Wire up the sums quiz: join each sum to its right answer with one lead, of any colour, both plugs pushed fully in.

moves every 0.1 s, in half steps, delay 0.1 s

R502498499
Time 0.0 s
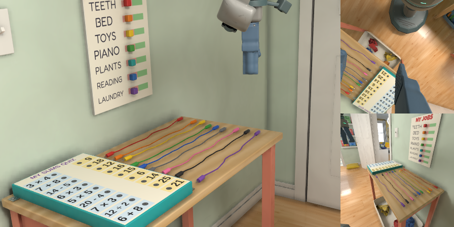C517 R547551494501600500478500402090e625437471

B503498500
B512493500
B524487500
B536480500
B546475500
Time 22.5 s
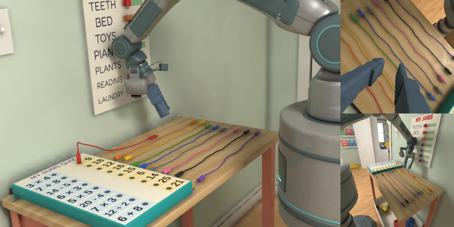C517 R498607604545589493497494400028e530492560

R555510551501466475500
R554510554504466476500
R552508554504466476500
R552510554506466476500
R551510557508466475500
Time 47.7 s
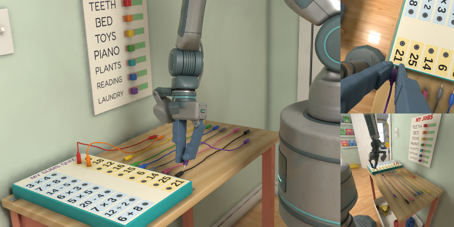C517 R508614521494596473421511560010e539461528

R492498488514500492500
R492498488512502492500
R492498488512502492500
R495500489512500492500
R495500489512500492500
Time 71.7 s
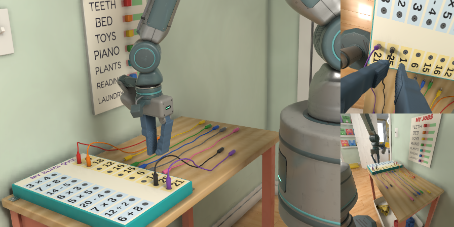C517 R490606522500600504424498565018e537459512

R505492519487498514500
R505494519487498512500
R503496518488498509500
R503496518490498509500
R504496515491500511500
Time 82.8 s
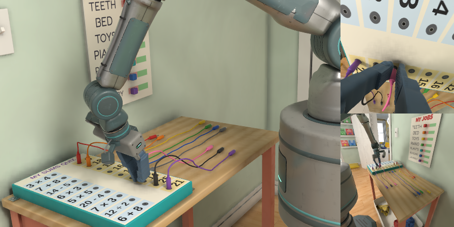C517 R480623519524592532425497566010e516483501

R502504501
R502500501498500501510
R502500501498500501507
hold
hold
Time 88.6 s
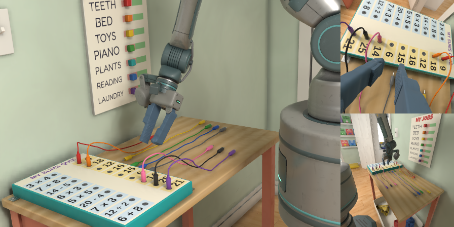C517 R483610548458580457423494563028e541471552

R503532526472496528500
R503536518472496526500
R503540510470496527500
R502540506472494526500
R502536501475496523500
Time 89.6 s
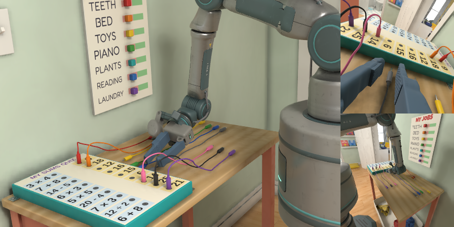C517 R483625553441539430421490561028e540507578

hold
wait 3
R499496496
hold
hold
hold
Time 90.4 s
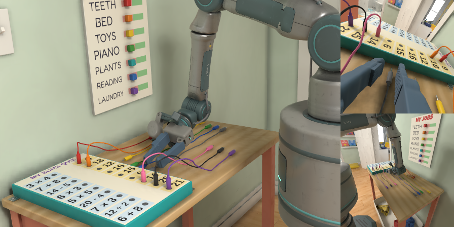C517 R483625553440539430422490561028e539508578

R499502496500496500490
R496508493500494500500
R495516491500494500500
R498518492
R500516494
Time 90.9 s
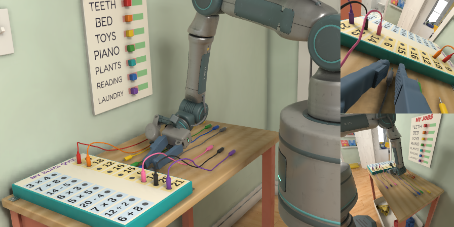C517 R482628552443539428419490559018e538511578

R499512496
hold
hold
hold
R501500498500500500482
hold
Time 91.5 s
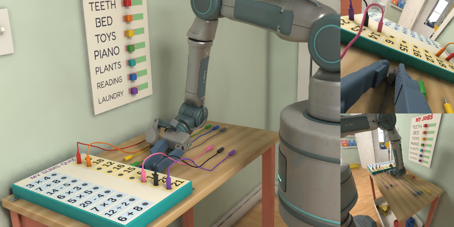C517 R482630551443539428419491559018e537513578

hold
hold
hold
hold
R503486497507502496500
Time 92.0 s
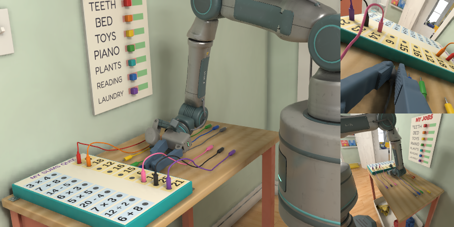C517 R482630551443539427419491558010e537514578

R505472495514504490500
R506464490522504484500
R508464490527504478500
R507466488530506473500
R508466485532506473500
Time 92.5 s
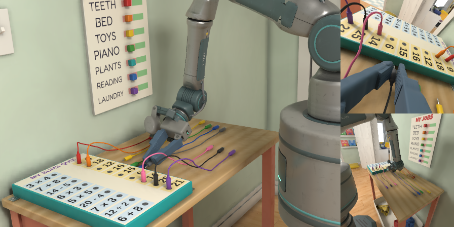C517 R483624550446557437420491560010e538498572

R510468483532506473500
R510470483532504473500
R504472478530504473500
R501476473530504473500
R497482472528506474500
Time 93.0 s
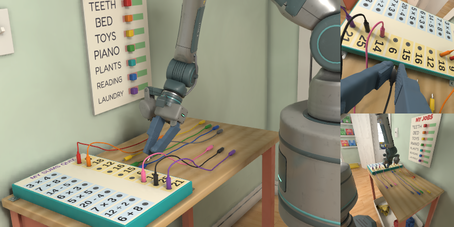C517 R484617546461582459421493562010e538476554

R493486473527504476500
R491492475522504482500
R490494480519502485500
R493496483515502486500
R494496487513502488500
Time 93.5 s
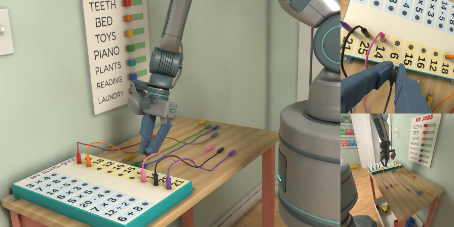C517 R482615540475595479422494563010e536467537

R494498487512502491500
R494498487510502491500
R495498489510502491500
R495498489510502491500
R495498489509502489500
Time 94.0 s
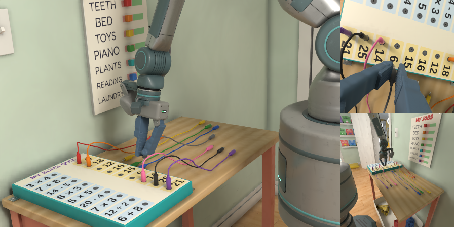C517 R480614537483598489423494563010e534466530

R495498489511502489500
R495498489511502489500
R495498489512502491500
R492498488513502488500
R492498486515504488500
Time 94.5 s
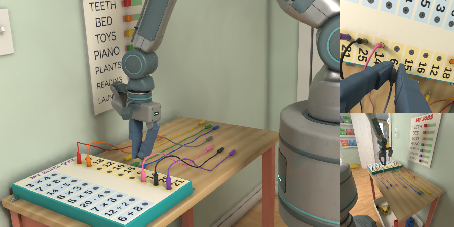C517 R478614535493600499423495564010e531467524

R489500482518504483500
R488502480521504480500
R485504477527504476500
R482504474529504476500
R485504475527504476500
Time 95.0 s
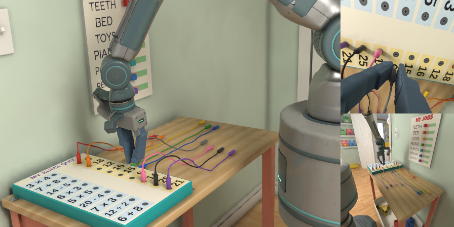C517 R474615530510598517424496565010e524472514

R488504480521504480500
R492502486515502486500
R495502489510500491500
R498500494
hold
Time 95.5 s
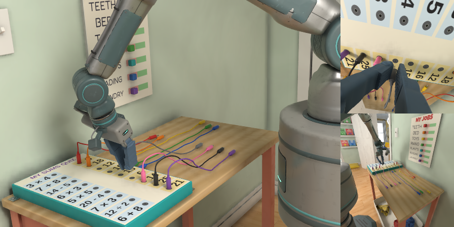C517 R471617525524592532425496566010e516482505

hold
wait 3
R502498501
R503498503
hold
hold
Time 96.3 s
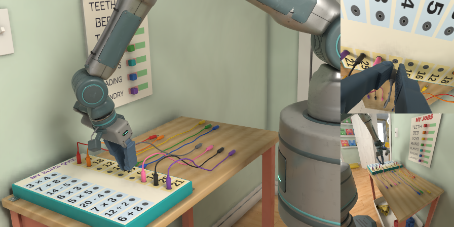C517 R471617525524592532425496566010e516482504

hold
R502508499499500498500
R502518499
R502520499498500499500
R502514499
R502510501
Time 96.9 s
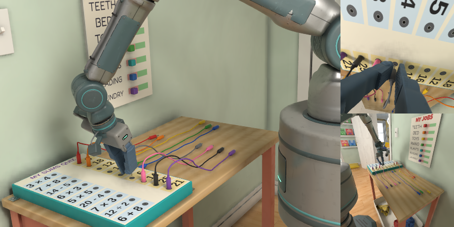C517 R471620525525592531425498566010e515485505

R502512501
hold
hold
hold
hold
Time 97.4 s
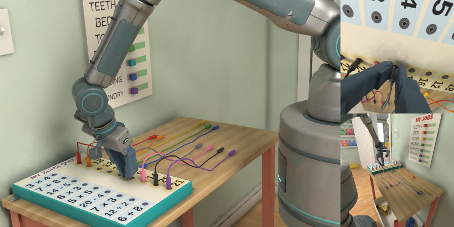C517 R471622525525592531425498566010e514486505

R501506502
R501512502
hold
hold
R501502502
R502500501500500500510
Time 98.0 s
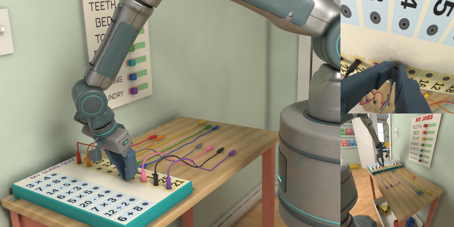C517 R471623525525592531425498566010e513487505

R502498501500500500507
hold
R502496499501500502500
R503496503
R512490515503500495500
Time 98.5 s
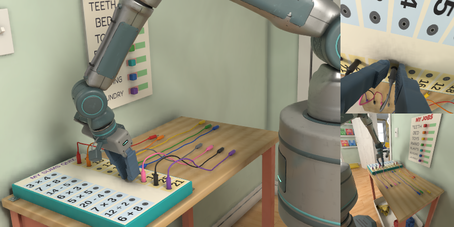C517 R471623526525592531425498566017e513487505

R522482527508500490500
R521484523506500490500
R514490513
R508494506
hold
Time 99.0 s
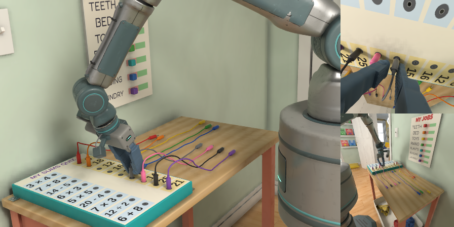C517 R475621530530589534425500566017e514487506

hold
R502498499500500500483
hold
hold
hold
R502500499
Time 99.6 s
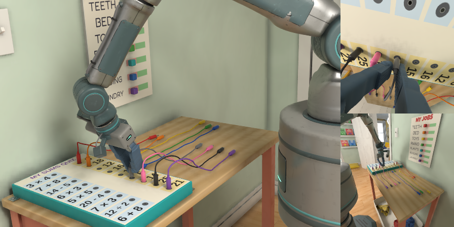C517 R475621530530589534425500566011e514487506

R502508499
R502516499
R502524499
R502526501
R502520501
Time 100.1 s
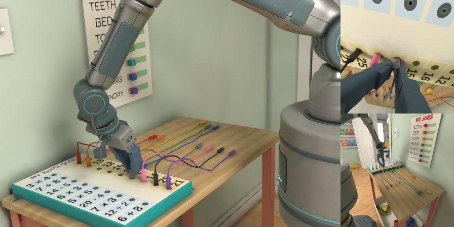C517 R475622530530589534425500566011e513488506

hold
hold
R501512502
R501506502501502502510
R501504502501502502507
hold
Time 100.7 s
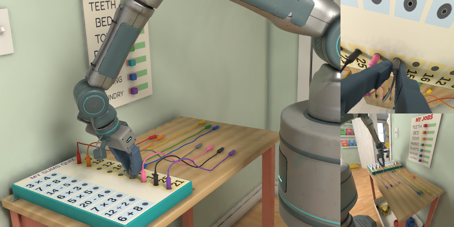C517 R475623530530589533425501566018e513488507

R504496501502500499500
R504492499501500502500
R500478500495500505500
R496462501491498511500
R494452502482498519500
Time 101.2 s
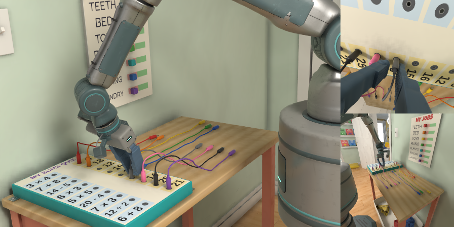C517 R475621530528590532425500566017e514487507

R497450503476498525500
R496450509472498528500
R496454516470498527500
R498462521471498524500
R501470527473498524510
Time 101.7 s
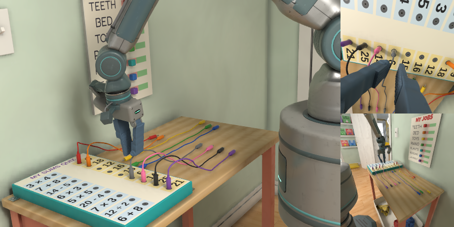C517 R473609532507599511424498565017e526470514

R503480528479498522500
R503486528481498520500
R505492526484498517500
R502492524483498515500
R504494522485498514500
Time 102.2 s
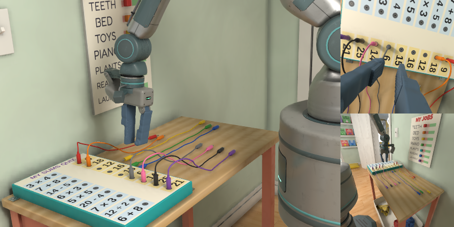C517 R474605539490599493424496564027e534464525

R504498522485498514500
R506500521487498514500
R504500522485498514500
R504500522485498514500
R504502524483498515500
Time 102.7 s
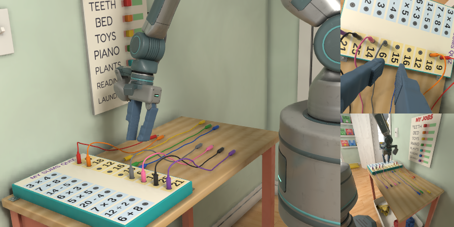C517 R474605546477595479423496564027e538465536

R505504526484498517500
R505506528481498520500
R506510529479496520500
R505514534475496523500
R505522534474496526500
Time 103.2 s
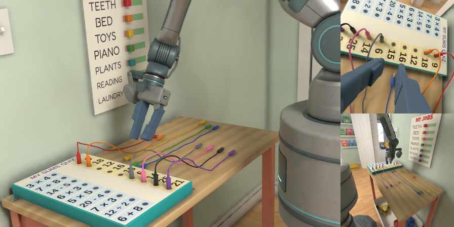C517 R475608552465586463423495563027e539469546

R505526534472496528500
R505532528471496529500
R506536521471496529500
R503540512471496529500
R502540506472496528500
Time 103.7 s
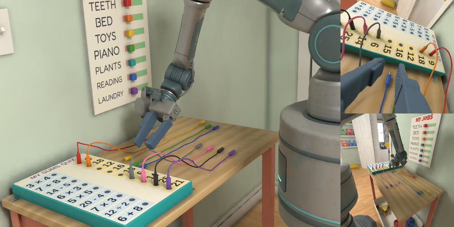C517 R476616560448563442422492562027e540487566

R501538502475496523500
R502530499479496520500
R501522498485498514500
R501516498490500509500
R501508498495500505500
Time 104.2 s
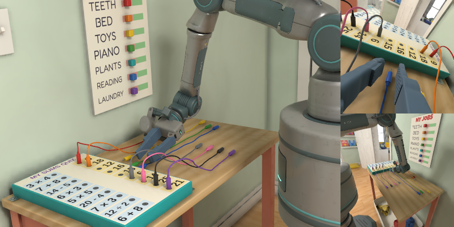C517 R476625560441541430421491561027e539509578

R501502498
hold
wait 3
R501496496
hold
hold
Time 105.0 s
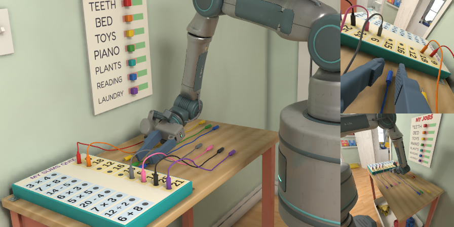C517 R476626560440539430422490561027e539511579

hold
R499504496500498500490
R496508493500496500500
R495516491
R498518492
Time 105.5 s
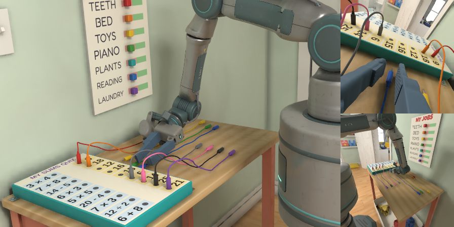C517 R475627559441539429421490560018e538513578

R500518494
R499512496
hold
hold
R501500498500500500483
hold
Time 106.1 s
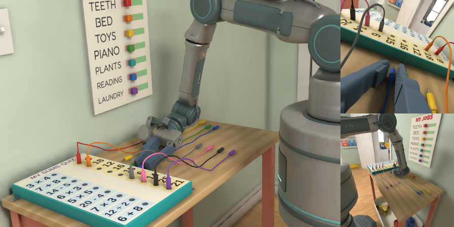C517 R475630559442539429421491560017e537516579

hold
hold
hold
hold
hold
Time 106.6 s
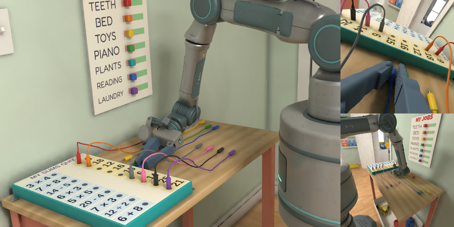C517 R475631558442538428420491560010e537517579

hold
R501486498507502496500
R505472495514504490500
R506462490522504482500
R507462488527504476500
R507462488530504473500
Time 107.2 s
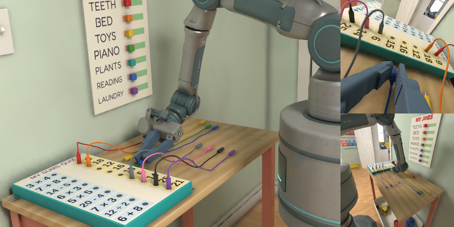C517 R476626558444551435421491561010e537506575

R508464485532504473500
R508466483532504473500
R507468479532506473500
R502472477532506473500
R497478472530504473500
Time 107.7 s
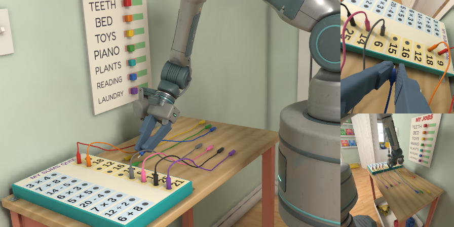C517 R477617554456578456422492563010e537482559

R492484471526504474500
R490488472525504477500
R489492476522502482500
R490494480519502485500
R493496481515502486500
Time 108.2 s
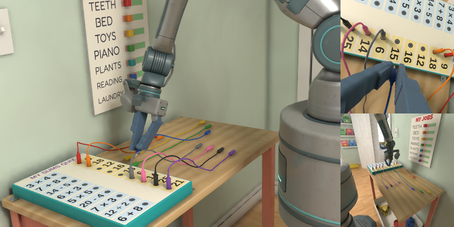C517 R475615548473593476423493563010e535471542

R493496483513502486500
R494498485513502488500
R492498486513504488500
R492498486513504488500
R492498486513502488500
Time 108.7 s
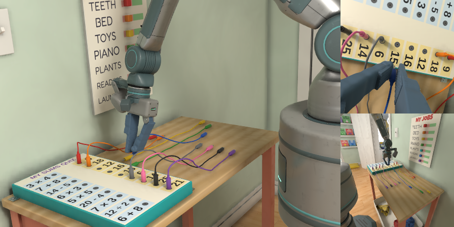C517 R472614544483598489423494564010e532470533

R494498487513502488500
R492498488513502488500
R492500486515502486500
R489500482517502485500
R488500478520504482500
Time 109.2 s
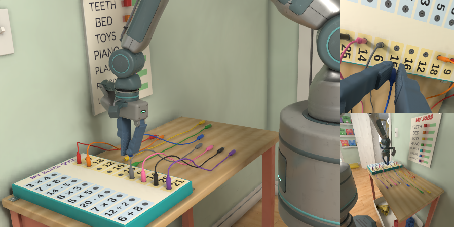C517 R470615541494600501424495564010e528471526

R485500477523504479500
R483502476527504476500
R482504474528504474500
R485504475527504476500
R488504478522504482500
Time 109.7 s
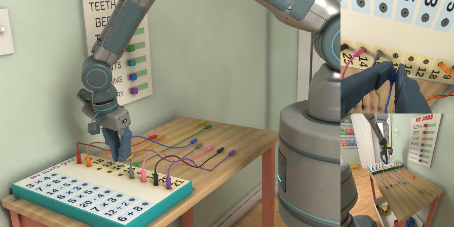C517 R465616535514596522425496566010e519479515

R492502486515502486500
R495502489509500489500
R498502492505500495500
R499500498
hold
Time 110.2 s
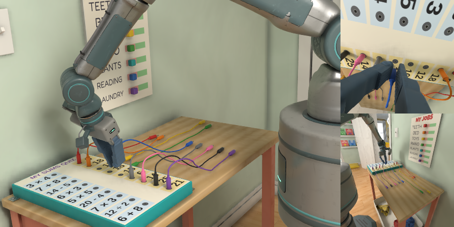C517 R463617531524592532425496566010e513487508

R502496501
hold
hold
R502498501
R503498503
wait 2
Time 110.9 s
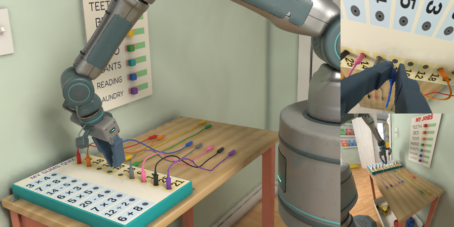C517 R463617532524592532425496566010e513487508

hold
R504508499
R504518499498500499500
R502520499
R500514500
R502512499
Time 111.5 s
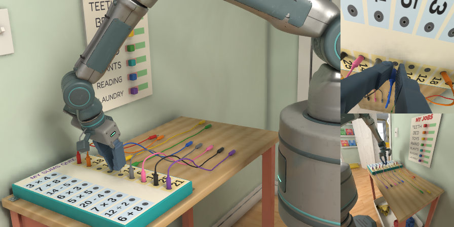C517 R463620532525592531425498566010e512490508

R502510499
R502506501
hold
hold
R502508499
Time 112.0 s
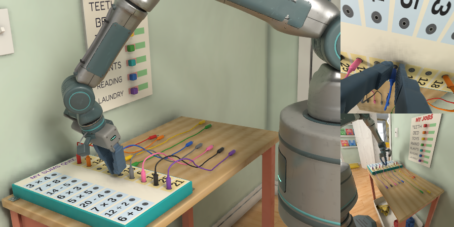C517 R463622532525592531425498566010e511491508

R502512499
hold
hold
R502502499
R502500499500500500510
R502500499500500500508
